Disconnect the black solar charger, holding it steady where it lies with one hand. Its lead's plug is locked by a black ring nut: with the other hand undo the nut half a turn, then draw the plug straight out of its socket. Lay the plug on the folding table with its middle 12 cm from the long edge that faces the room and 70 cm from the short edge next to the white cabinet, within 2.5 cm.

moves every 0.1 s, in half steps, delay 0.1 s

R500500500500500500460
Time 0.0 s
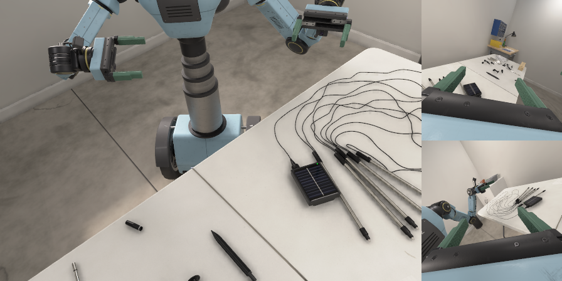C547 R438615438600509503500527404110e351645494 L552616434462508408408496538110e565669531

R512502492502502500460 L500502490504498499500
R528508481504508503460 L499506471511492498500
R549514469505514505460 L500512449518488500500
R565516460507516505460 L499514435527484499500
R574520453509520508472 L498516426531482498500
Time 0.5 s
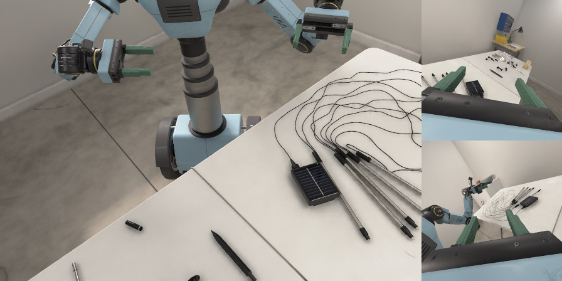C547 R446617433599512496493529405054e354645492 L552618426468518407405493531110e569666527

R577520452509520508500 L498516424531482498500
R574520453509520508500 L500514425529482498500
R575522451509522508500 L500516427529480498500
R575520451509522508500 L500516427531480498500e516436420
R574520453509520506500 L500516427531480498500e499440412
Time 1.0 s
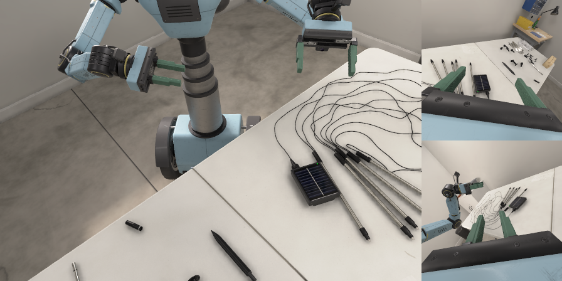C547 R467622420596520479473536411034e364641482 L552622406485544412401490512110e580649508

R574520453509520506500 L502516429531480498500e483450409
R575522451509522508500 L500514429529482498500
R573520451509522508500 L498514428529482498500
R572520453509520508500 L496514428531482498500
R572522453509520508500 L495514430531482498500
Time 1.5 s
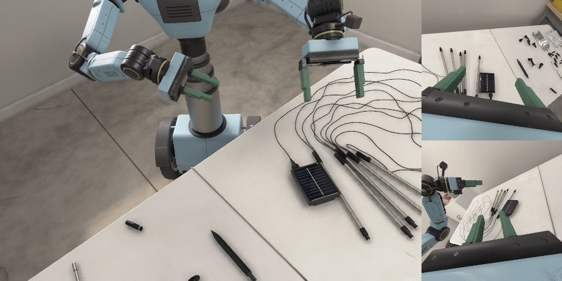C547 R487628408589528464455540420034e380635473 L552626386501568427401492491110e574636484

R574522453509522508500 L495512430529482498500
R570520457509520508500 L495512434527484497500
R561516461509518506500 L493510442525486499500e442430440
R545514468507514505500 L493508454520488500500e457434461
R532510480503510505500 L496504469513492498500e467452473
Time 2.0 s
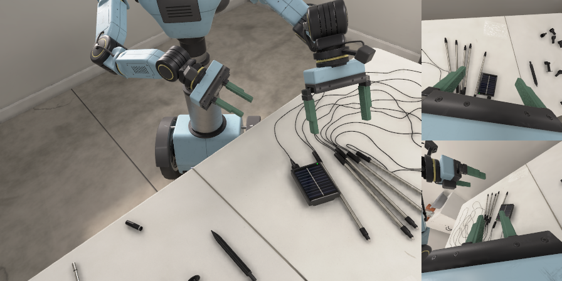C547 R506633396580537452440542432034e402628469 L551630369513584448404498474110e557621463

R516508489502506502500 L495502483506496499500e479472484
R505502495 L497500493
L498500500500500500500
hold
hold
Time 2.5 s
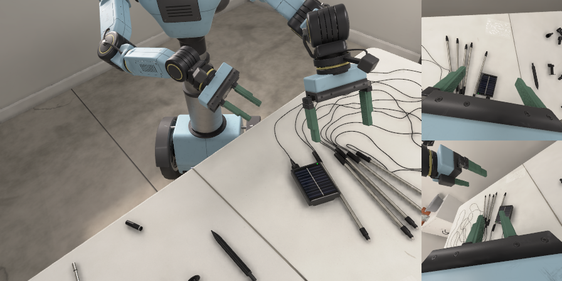C547 R509634394577538450437542435034e409626469 L551630366515587452404500471110e552614459

R500504500 L498504500
R500512500e504518501 L498512500e498512500
R500524500e504530501 L500524500e498524500
R500536500e500536500 L500536500e500534500
R500542500e500540500 L500542500e502540500
R500550500e500546502 L500550500e502546500
